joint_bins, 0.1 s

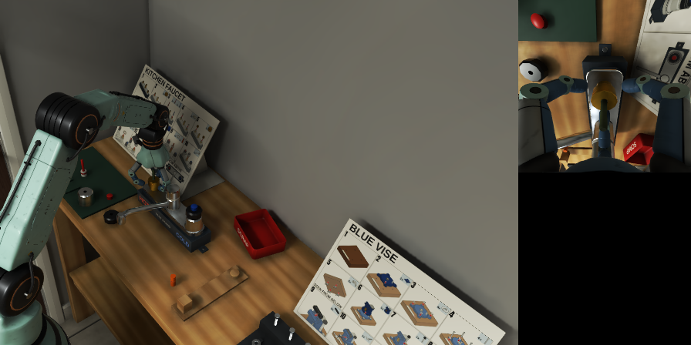R joints -20 25 90 -4 58 53, 484 180 82, -1 0 -100, 86 -51 0, 54, tips 0 -35 137, 31 18 136, -30 17 136. Torso joints 254. Base. Camera -189 -810 1125, 59 50 -63, 71 -70 11

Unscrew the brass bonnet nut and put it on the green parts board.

128 128 128 128 128 128 98 128 128 128 128 128 128 128 128 128 128 128 128 128
